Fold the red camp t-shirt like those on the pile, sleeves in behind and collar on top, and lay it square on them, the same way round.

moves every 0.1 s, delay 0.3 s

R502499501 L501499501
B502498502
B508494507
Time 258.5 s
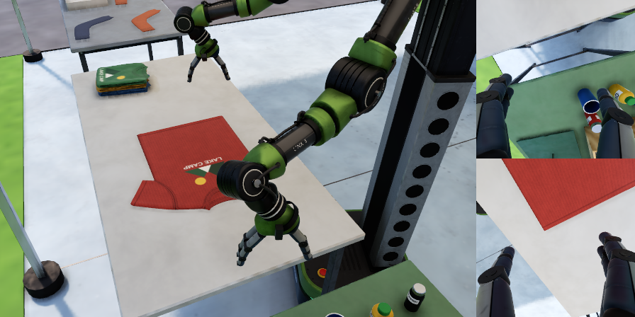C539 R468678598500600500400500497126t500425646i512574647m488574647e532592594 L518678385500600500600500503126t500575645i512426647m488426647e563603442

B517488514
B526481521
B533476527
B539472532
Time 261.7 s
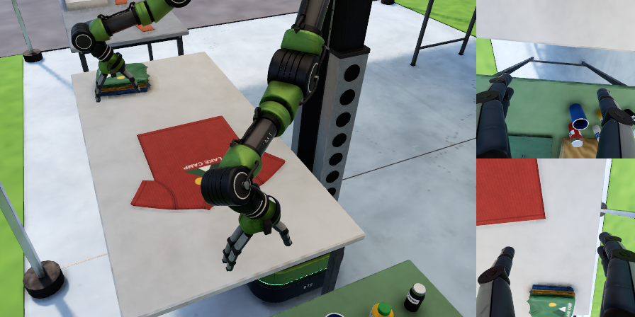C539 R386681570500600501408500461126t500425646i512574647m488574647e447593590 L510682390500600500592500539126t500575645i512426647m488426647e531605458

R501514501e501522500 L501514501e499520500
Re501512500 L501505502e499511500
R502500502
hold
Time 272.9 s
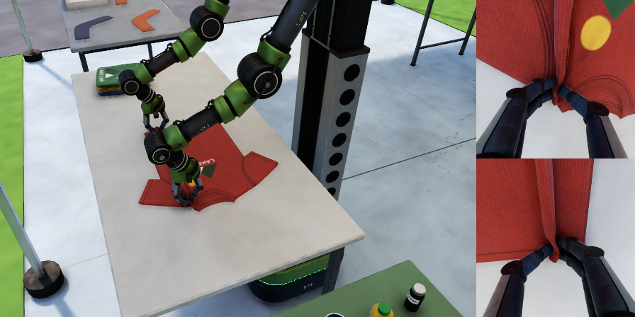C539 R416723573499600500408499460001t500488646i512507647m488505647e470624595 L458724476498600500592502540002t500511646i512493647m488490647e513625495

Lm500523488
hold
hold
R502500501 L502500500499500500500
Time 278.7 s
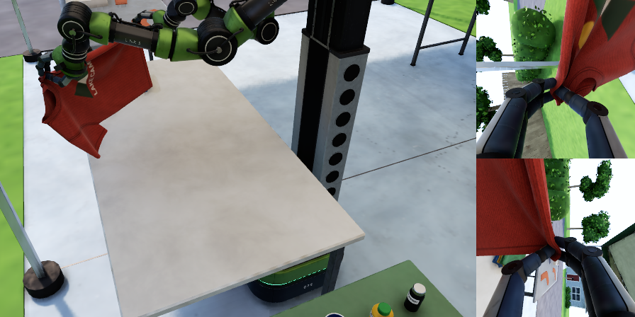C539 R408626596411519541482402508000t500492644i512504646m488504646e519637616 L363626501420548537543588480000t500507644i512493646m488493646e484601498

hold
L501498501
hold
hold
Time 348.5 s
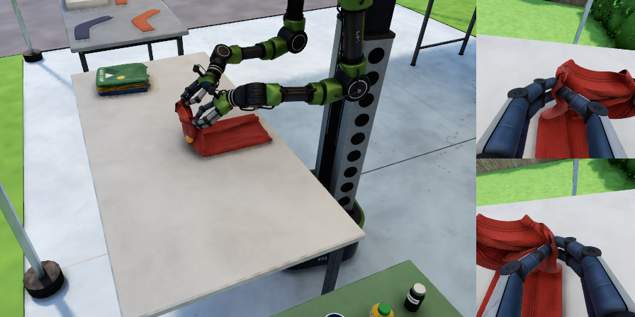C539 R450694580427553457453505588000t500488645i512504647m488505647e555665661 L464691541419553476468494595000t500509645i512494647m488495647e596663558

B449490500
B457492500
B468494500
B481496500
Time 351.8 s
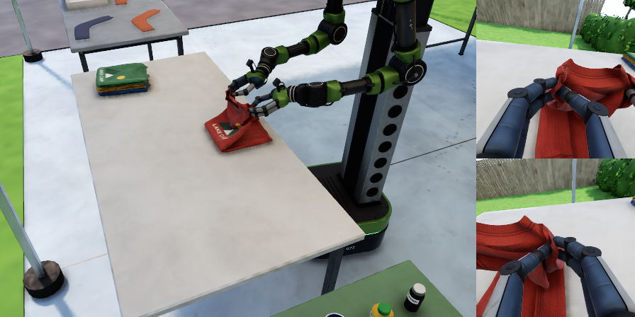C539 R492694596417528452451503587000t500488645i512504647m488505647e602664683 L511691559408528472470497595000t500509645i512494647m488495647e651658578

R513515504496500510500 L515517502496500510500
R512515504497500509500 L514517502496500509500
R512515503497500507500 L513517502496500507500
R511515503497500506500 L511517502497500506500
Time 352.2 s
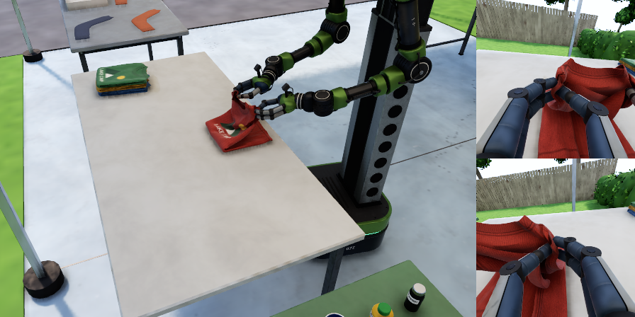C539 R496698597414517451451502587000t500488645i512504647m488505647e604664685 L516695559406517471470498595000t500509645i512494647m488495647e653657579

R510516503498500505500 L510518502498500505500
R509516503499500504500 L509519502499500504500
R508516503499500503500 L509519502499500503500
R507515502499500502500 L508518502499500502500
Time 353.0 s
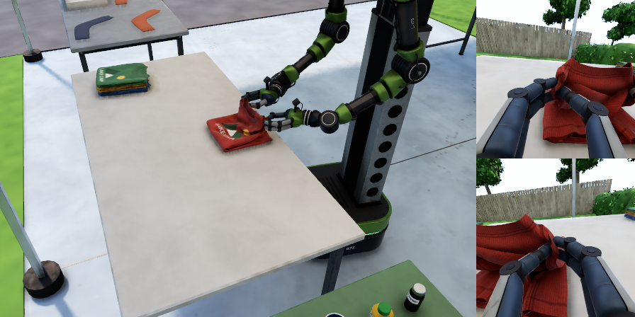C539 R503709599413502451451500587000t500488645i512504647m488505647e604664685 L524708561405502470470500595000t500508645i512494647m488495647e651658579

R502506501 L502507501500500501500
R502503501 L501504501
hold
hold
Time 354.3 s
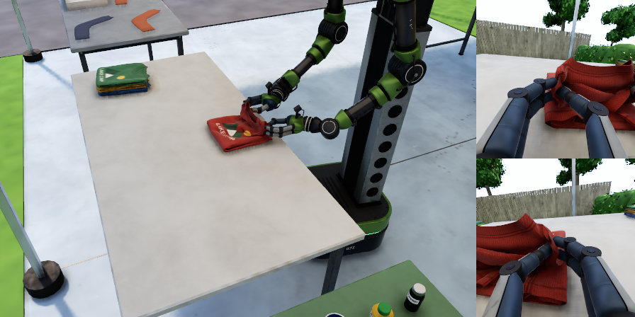C539 R505714600413500451451500587000t500488645i512504647m488505647e602664684 L525714561405500470470500595000t500508645i512494647m488495647e648659578

R500498501499500503500 L501498500499500502500
R500497501498500505500 L501497500498500505500
R500495501496500508500 L500495499496500508500
R500494501495500510500 L500494499495500510500
R500493501495500511500 L500493499495499511500
R500493501495500512500 L501493500495499512500
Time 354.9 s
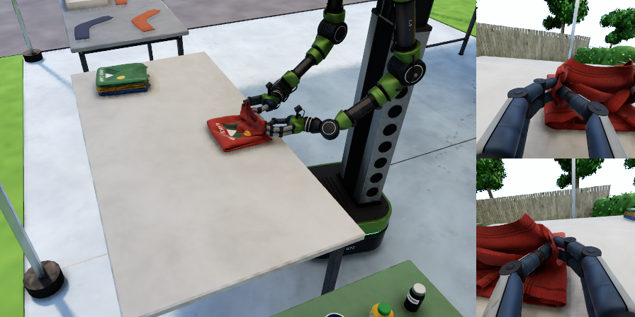C539 R504713600413496451451499587000t500488645i512504647m488505647e601664683 L526713561405496470470500595000t500508645i512494647m488495647e648659578

R499493501495500512500 L500493500495500512500
R500493501495500511500 L501494500495500511500
R500494501496500510500 L500494499496500509500
R500495501497500507500 L501495500497500507500
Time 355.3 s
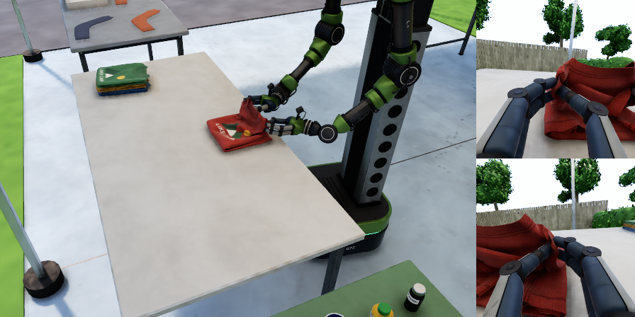C539 R504711600415481452451498587000t500488645i512504647m488505647e598665681 L525710561406482470470502595000t500508645i512494647m488495647e644661577

L500497500498500505500
R500498500499501502500
hold
L501499500
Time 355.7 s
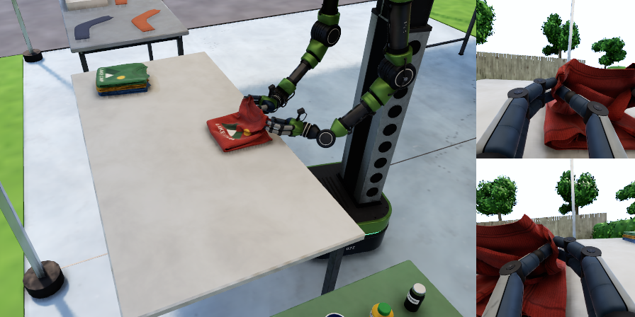C539 R504708600417470453451497587000t500488645i512504647m488505647e593665677 L525708561409470472470503595000t500508645i512494647m488495647e639662576

hold
Rt500530482 Lt500471482m500524486
R501500501500499500500t500522488i500485490m500484490 Lt500480488i500516491m500515491
R500500502t500505497i500502497m500502497 L502500499t500498497i500499497m500499497
R500500504t500493500i500515499m500514499 L502500498t500511500i500487499m500487499
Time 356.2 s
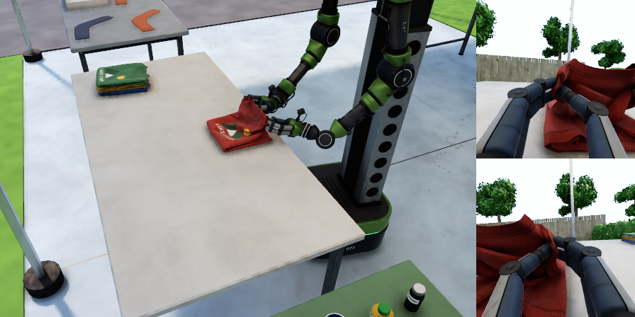C539 R504708600417469454452497588000t500488645i512504647m488505647e592665677 L525708561409469472470503595000t500508645i512494647m488495647e638662576

R499500505t500490501i500516500m500515500 L503500497t500513501i500485500m500485500
R500500505t500488502i500516501m500515501 L503500497t500515502i500485501m500485501
R501500504t500493501i500507501m500507501 L504501497500500499500t500507501i500493501m500493501
R502501504t500498500m500502500 L504501498t500502500i500499500
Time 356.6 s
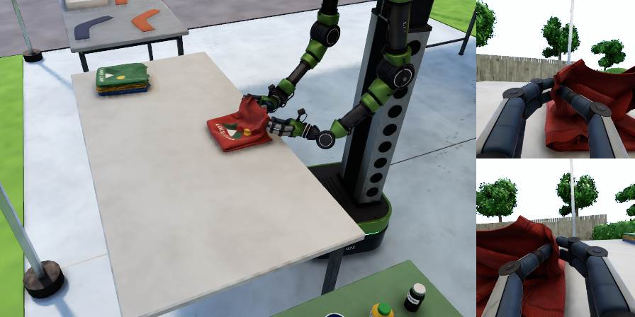C539 R504708601417469453451497587008t500486644i512511646m488511646e592665677 L526708560409469472469503595006t500513644i512489646m488489645e638662576

R503501504t500501500i500499500m500499500 L504501499t500499500m500501500
R505502504 L506501501
R507502505501499499500i500499500 L508502502t500499500
R510503506 L511503503501500499500
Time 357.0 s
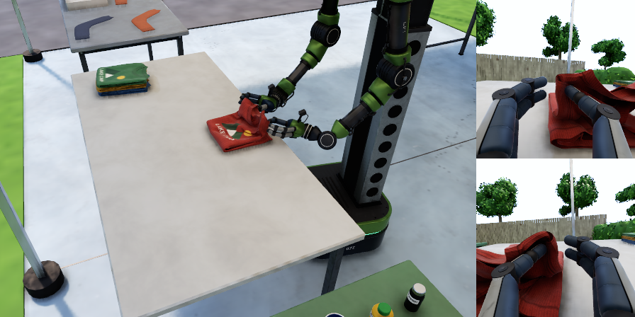C539 R504709602418469453451497587027t500478645i512521647m488521647e593665677 L527709559409470472470504595026t500523645i512479647m488479646e639662577

R513504507501500499500 L513504504
R515503507501500499500 L515504505501500498500
R516503507501500498500 L516503506501500498500
R516502508501500497500 L516502506501500497500
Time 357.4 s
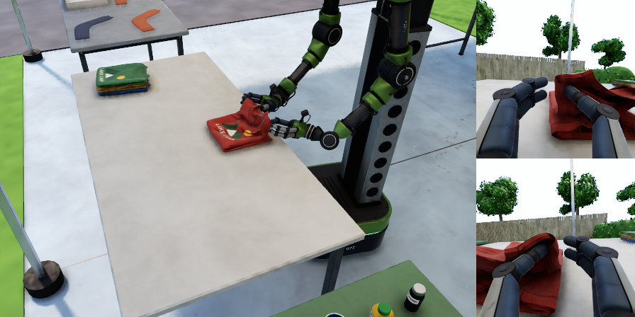C539 R506710604418470452451497587024t500479646i512520647m488520647e595665678 L529710560409471472470503595025t500522645i512480646m488480646e640662578

R517501508501500496500 L516501506501500496500
R518500508502500495500 L517500506502500495500
R519499509502500495500 L517499506502500495500
R520499509503500494500 L518499507503500494500
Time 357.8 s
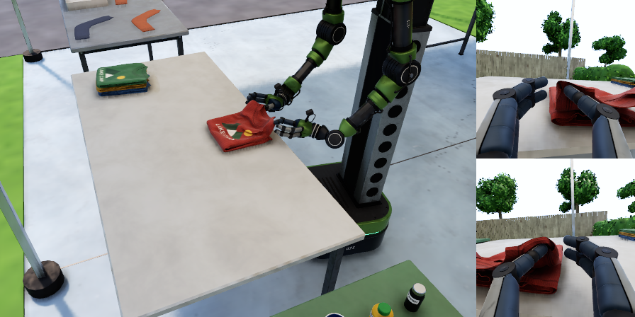C539 R512711607416474452451497587024t500479646i512520647m488520647e601664683 L535711562408475471470503595025t500522645i512480646m488480646e646660580

R521499510503500493500 L519498508503500494500
R522498510503500493500 L519498508503500493500
R523498511503500493500 L519498507503500493500
R522498510503500493500 L519498507503500493500
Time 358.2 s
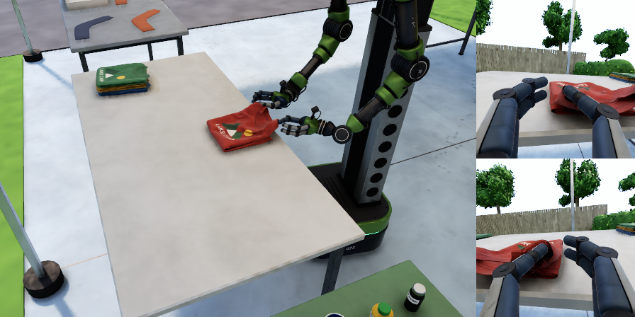C539 R518711610415481451450498587024t500479646i512520647m488520647e608663687 L541711564406481471470502595025t500522645i512480646m488480646e652657581

R520499509502500494500 L517498507503500494500
R517499508502500495500 L515499506502500495500
R515499507502500496500 L512499505502500496500
R511499505501500497500 L510499503501500497500
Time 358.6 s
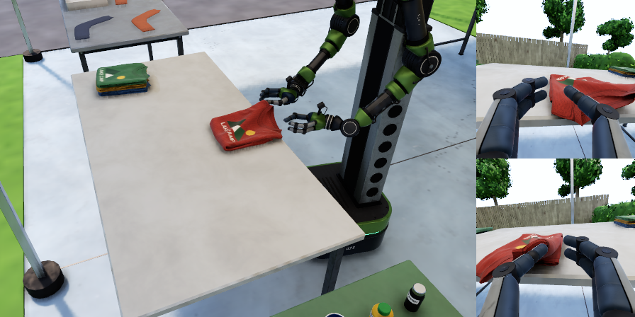C539 R527711614414491450450499587024t500479646i512520647m488520647e618659697 L548711567405491470470501595025t500522645i512480646m488480646e663652581

R508499504501500498500 L507499502501500498500
R504499502 L504500501
R502500501 L501500501500500499500
hold
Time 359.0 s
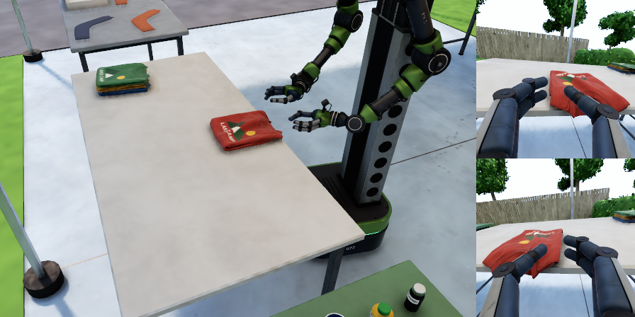C539 R531711616413496450450500587024t500479646i512520647m488520647e621657701 L552710569405496470470501595025t500522645i512480646m488480646e668649579

L500500500
hold
hold
hold
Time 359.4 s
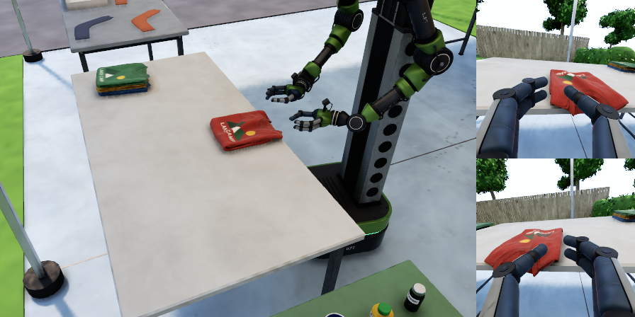C539 R532711616413496450450499587024t500479646i512520647m488520647e622657701 L552711569405497470470501595025t500522645i512480646m488480646e669649578

hold
L499500500
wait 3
R499498499500500499500 L498499500501500499500
R497496498501501497500 L496497500501500498500
R495494496502501496500 L494495500502499496500
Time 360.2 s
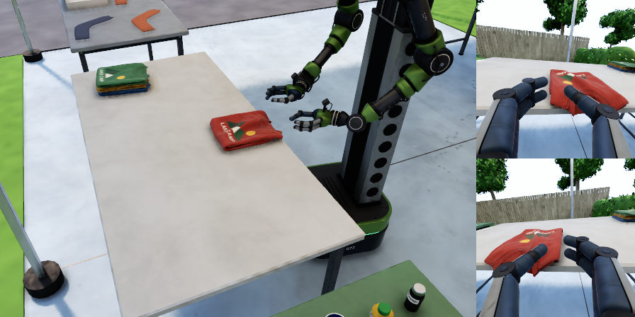C539 R532711616413496450450499587024t500479646i512520647m488520647e622657701 L552711569405497470470501595025t500522645i512480646m488480646e669649578

R493493495502501495500 L492493500502499495500
R490491492503501493500 L489491500503499493500
R488490491503501492500 L485489499503499492500
R486489489504501491500 L482489499504499491500
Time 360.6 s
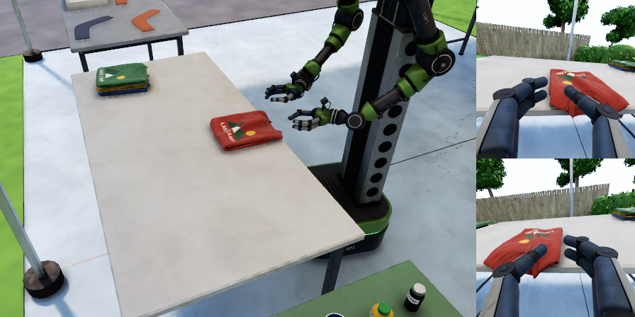C539 R530709615413501451451500587024t500479646i512520647m488520647e622657703 L550709569405501470470500595025t500522645i512480646m488480646e670648573

R484489489504501490500 L481489499504499491500
R483490488504502490500 L479490498504499490500
R482491488504502490500 L478491497504498490500
R482492487505502490500 L477492497504498490500
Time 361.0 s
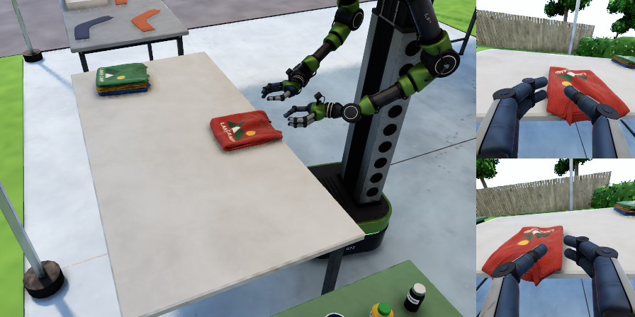C539 R527706612413511452452501588024t500479646i512520647m488520647e622657703 L545706569406511469469499595025t500522645i512480646m488480646e671647571

R481493487505502489500 L477494497505498489500
R480495487505502488500 L476495496505499488500
R480496487505502487500 L475496495505499487500
R479498486506501487500 L473498495505499487500
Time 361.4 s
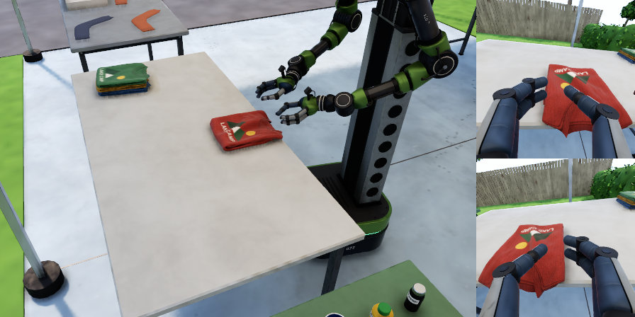C539 R520704607414524455454502589024t500479646i512520647m488520647e620658701 L538704568408524468467498594025t500522645i512480646m488480646e670648571

R478499485507501486500 L472499494505498486500
R475501483507502485500 L469501493506498485500
R474502482508502484500 L466502492506498484500
R472504482508502484500 L464504491506498483500
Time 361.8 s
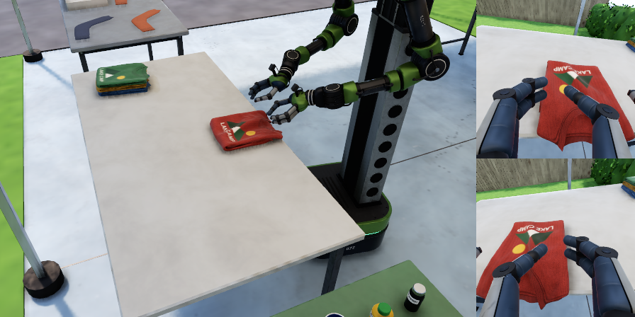C539 R513703602418539458456502590024t500479646i512520647m488520647e615660697 L528703566413539469465498594025t500522645i512480646m488480646e665652573

R472504482508502485500 L463505490505498483500
R472505482507502485500 L464506489505498483500
R474506482507501485500 L465506490505498484500
R475506484507501486500 L467506491506498485500
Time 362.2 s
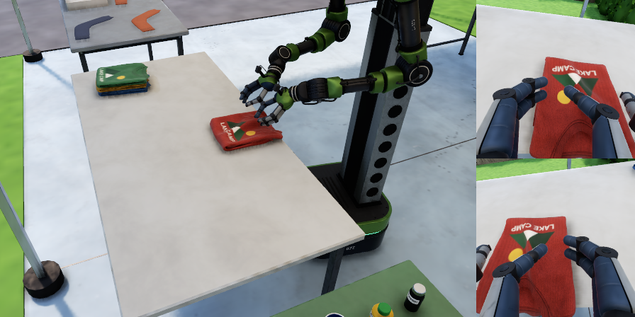C539 R504704596426558465458502591024t500479646i512520647m488520647e605663688 L516704564423557471463498593025t500522645i512480646m488480646e652658574

R478507486507501487500 L471507492505499486500
R481507489506501489500 L476507493504499488500
R484508491505500490500 L481508494504500489500
R487511494504500491500 L485511495504500491500
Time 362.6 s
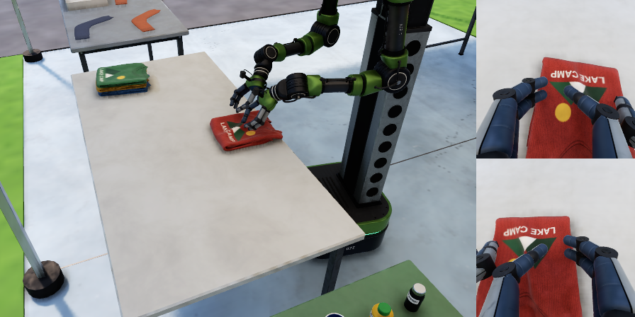C539 R494707590437572472460501592024t500479646i512520647m488520647e592665676 L504707560436572473461499592025t500522645i512480646m488480646e634663572

R489515495503500493500 L488515495503500493500
R491518496502500494500 L490518496502500495500
R491519496501500496500 L492519497502500496500
R492516497501500497500 L492516497502500497500
